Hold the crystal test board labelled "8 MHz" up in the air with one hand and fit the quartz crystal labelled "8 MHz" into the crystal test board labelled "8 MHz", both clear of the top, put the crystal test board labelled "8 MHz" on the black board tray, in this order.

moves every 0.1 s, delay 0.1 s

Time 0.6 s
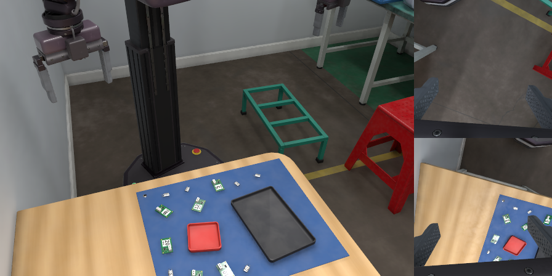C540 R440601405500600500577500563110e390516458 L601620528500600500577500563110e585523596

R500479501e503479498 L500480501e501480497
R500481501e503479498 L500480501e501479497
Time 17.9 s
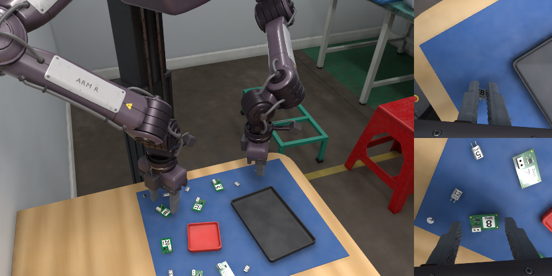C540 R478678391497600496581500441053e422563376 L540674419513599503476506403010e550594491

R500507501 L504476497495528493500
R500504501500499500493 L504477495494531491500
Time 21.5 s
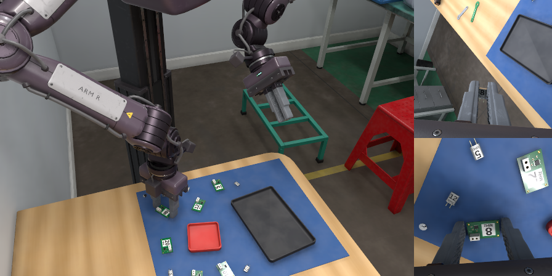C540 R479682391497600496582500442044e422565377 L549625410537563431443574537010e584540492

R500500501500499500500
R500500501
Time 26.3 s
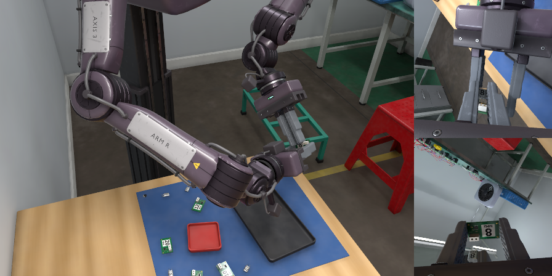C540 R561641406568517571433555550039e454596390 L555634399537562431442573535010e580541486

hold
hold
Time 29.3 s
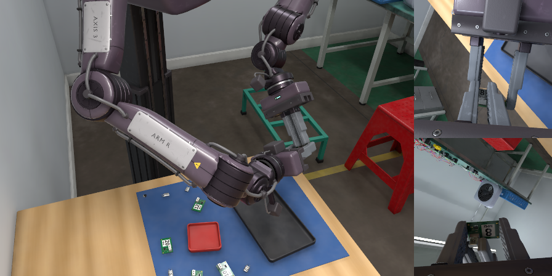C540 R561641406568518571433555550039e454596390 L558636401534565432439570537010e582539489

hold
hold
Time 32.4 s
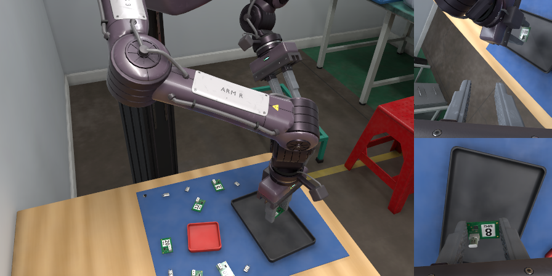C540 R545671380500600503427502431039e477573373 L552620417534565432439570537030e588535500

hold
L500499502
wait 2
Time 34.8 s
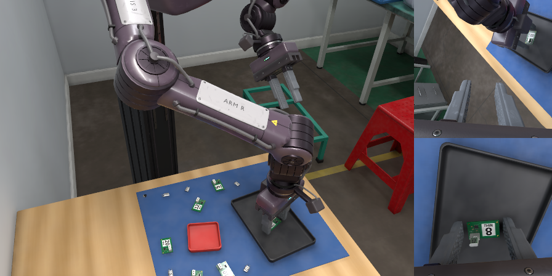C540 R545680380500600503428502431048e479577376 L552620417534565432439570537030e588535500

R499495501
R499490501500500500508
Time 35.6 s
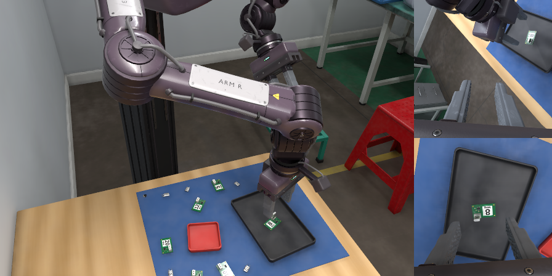C540 R545663380500600503428502431056e476571371 L552620417534565432439570537030e588535500

R499489501
R500496501
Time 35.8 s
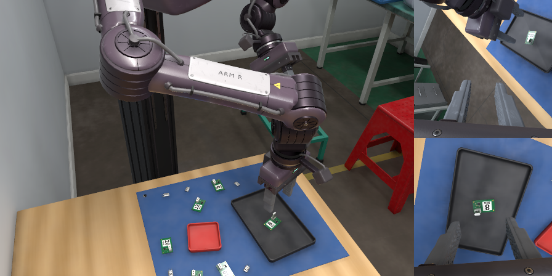C540 R545659380500600503428502431056e475568370 L552620417534565432439570537030e588534500

hold
hold
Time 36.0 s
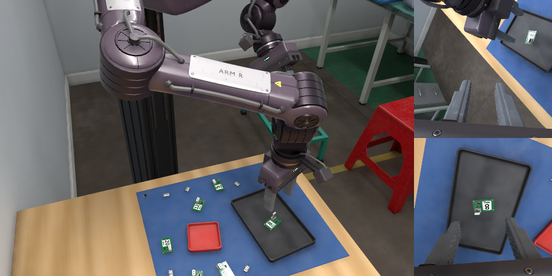C540 R545659380500600503428502431056e475568370 L553620417534565432439570537030e588534500

hold
hold
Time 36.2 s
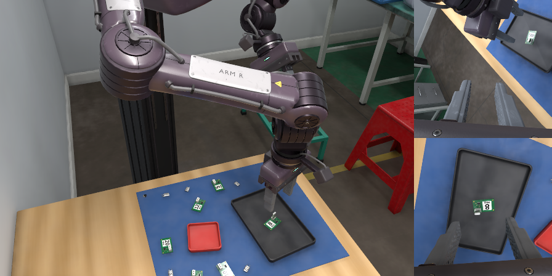C540 R545659380500600503428502431056e475568370 L553620417534565432439570537030e588534500

hold
hold
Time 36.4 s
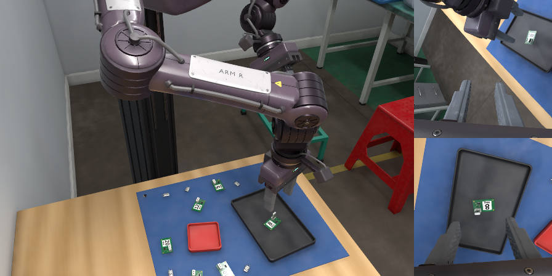C540 R545659380500600503428502431056e475568370 L552620417534565432439570537030e588534500

hold
hold
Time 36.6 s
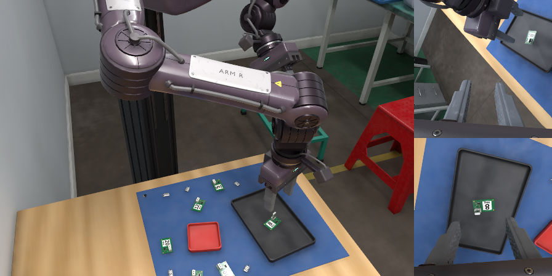C540 R545659380500600503428502431056e475568370 L552620417534565432439570537030e588534500

done
